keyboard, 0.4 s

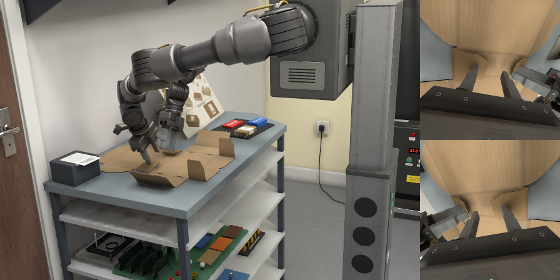R -189 590 1696, -21 89 -41, 40 46 79, 50. L -233 591 1613, 21 89 41, 42 -46 79, 50. Base. Camera 628, -2 32 95, 100 5 0

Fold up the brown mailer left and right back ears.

R> d13 r30 w28 i8 l4 L> a14 r31 s27 k7 j4
